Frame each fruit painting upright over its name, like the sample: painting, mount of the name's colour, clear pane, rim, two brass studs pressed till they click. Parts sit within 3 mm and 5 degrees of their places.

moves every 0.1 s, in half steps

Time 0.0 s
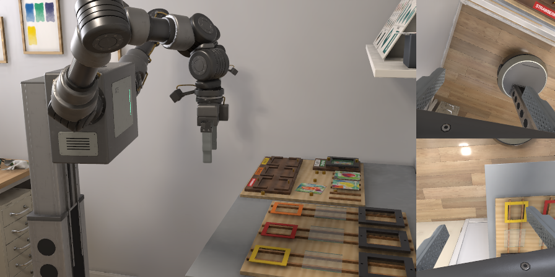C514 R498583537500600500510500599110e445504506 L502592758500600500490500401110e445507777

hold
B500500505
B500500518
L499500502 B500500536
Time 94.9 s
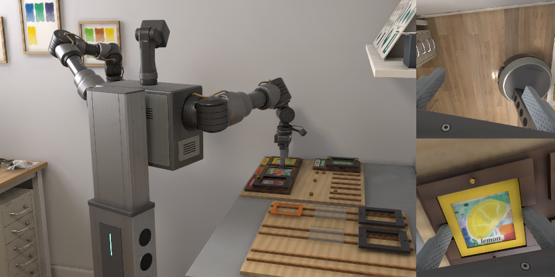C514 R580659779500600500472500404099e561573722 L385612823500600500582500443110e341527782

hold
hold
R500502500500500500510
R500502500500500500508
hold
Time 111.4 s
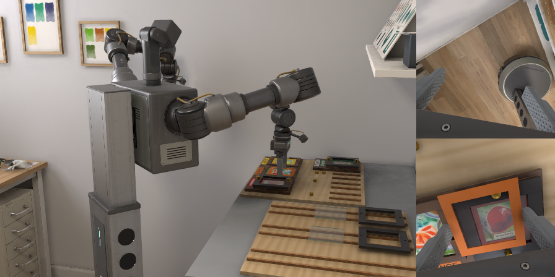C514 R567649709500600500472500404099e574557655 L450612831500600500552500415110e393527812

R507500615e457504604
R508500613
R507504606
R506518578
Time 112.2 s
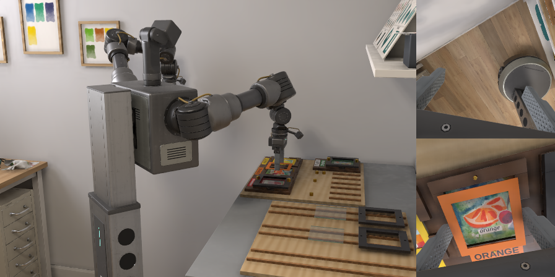C514 R569654742500600500472500404099e559564685 L450612831500600500552500415110e393527811

hold
hold
hold
R500514500505500503500
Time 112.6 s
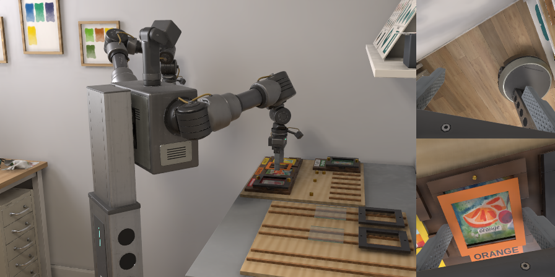C514 R569653742500600500472500404099e559563684 L450612831500600500552500415110e393527811

R499526502511500506500
R499524502
R500512500
R500504500
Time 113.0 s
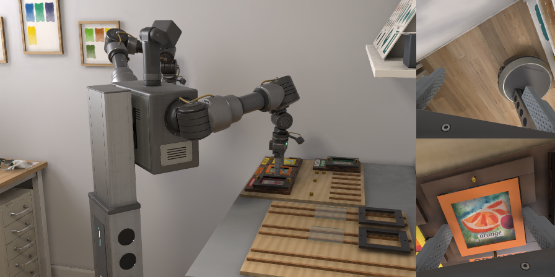C514 R569658743498600505472504404099e562567682 L450611831500600500552500415110e393527811

R503502499
R503502499499500497500
R501502498498500495500
R499500497
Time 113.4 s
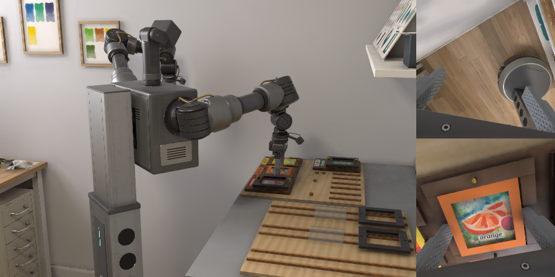C514 R569658743500600504472504404099e562567682 L450612831500600500552500415110e393527811

R500500496499500497500
R499502497498500499500
R499504497495500502500
R500506500493500501500
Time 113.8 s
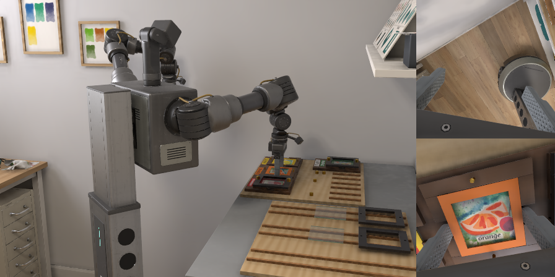C514 R569659742500600502472502404099e561567683 L450612831500600500552500415110e393527811

R500508500
hold
hold
hold
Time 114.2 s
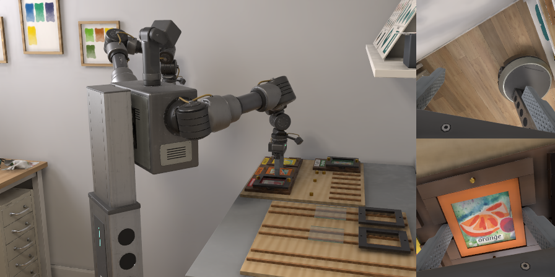C514 R569659742500600500472500404099e560568685 L450612831500600500552500415110e393527811

R500502500499500502510
R500502500499500502508
hold
hold
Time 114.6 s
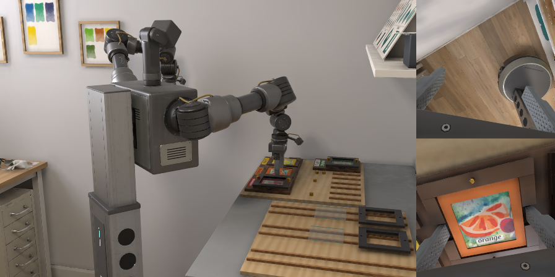C514 R569660742500600500472500404109e560568685 L450612831500600500552500415110e393527811

hold
hold
hold
hold
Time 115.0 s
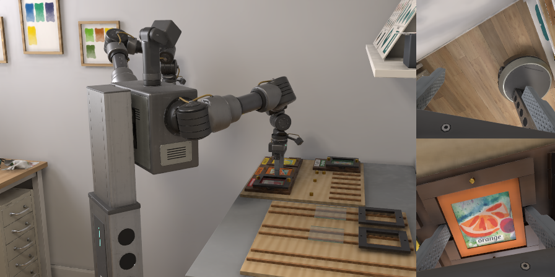C514 R569660742500600500472500404107e560568685 L450612831500600500552500415110e393527811

R501472498
R503444490
R514442453
R523462410500500500503e548456413
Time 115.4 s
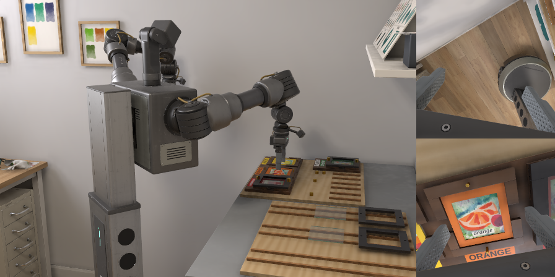C514 R570651739500600500472500404107e562562680 L449612832500600500552500415110e393527811

R530482383
R533494373
R533500373
R532500375
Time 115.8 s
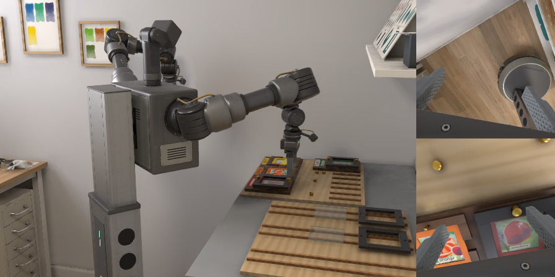C514 R578649709500600501472501404110e574557655 L450611831500600500552500415110e393527811

R530500375e525490384
R530500375
R533500373
R533500373
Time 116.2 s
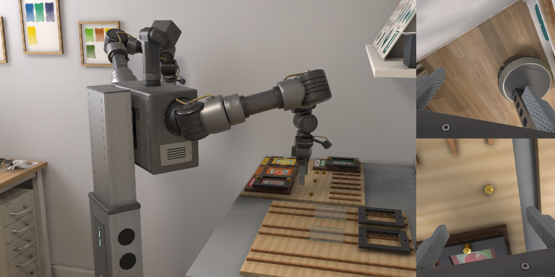C514 R585649682500600501472501404110e578556629 L450612831500600500552500415110e392527811

R533500373
R532500375e487500387
R532500375e480500392
R532500375
